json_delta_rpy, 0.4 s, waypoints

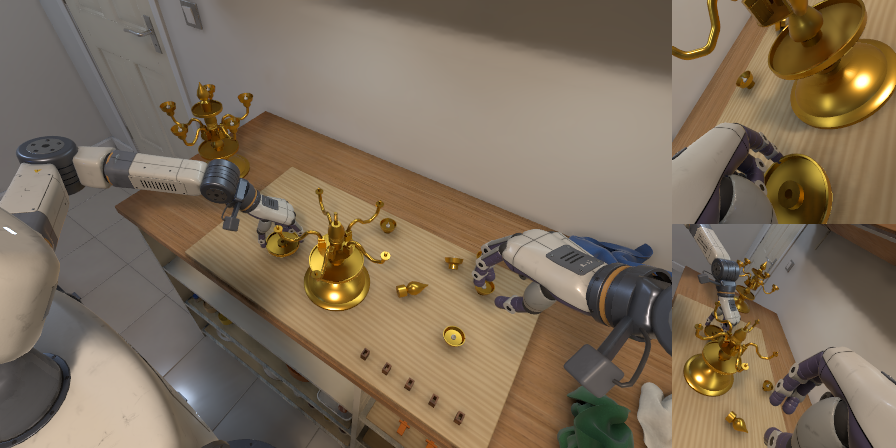R 458 -299 1195, 13 27 -95, 43 85 30, 19, tips 15 30 124, 24 64 126, 6 64 125, -10 40 66, -21 39 59. L 520 167 907, 0 0 -100, -71 71 0, 53, tips 16 -1 125, 15 -92 125, 6 -44 64, -10 -41 57, -22 -41 52. Base. Camera 131 -288 1603, 54 40 -74, 59 -81 -1

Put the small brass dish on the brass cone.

{"right": {"position": {"x": -0.8, "y": -0.4, "z": 0.3}, "thumb": {"thumb_x": 0.0, "thumb_y": 0.1, "thumb_z": 0.0}, "index": {"index_x": 0.0, "index_y": -0.1, "index_z": 0.0}, "middle": {"middle_x": 0.0, "middle_y": 0.1, "middle_z": 0.0}, "ring": {"ring_x": -0.1, "ring_y": -0.2, "ring_z": -0.7}, "little": {"little_x": 0.4, "little_y": 0.0, "little_z": -0.3}}, "left": {"position": {"x": -0.5, "y": -22.0, "z": 96.8}, "rotation": {"roll": 0.0, "pitch": -0.1, "yaw": 0.0}, "grip": 0.40, "thumb": {"thumb_x": 0.1, "thumb_y": -16.8, "thumb_z": 0.6}, "index": {"index_x": 0.8, "index_y": 16.7, "index_z": 0.6}, "middle": {"middle_x": 0.0, "middle_y": -1.0, "middle_z": -2.0}, "ring": {"ring_x": -0.1, "ring_y": -0.2, "ring_z": -0.3}, "little": {"little_x": 0.2, "little_y": -0.3, "little_z": -0.8}}, "base": {"forward": 0.0, "left": 0.1, "turn_left": 0.0}}
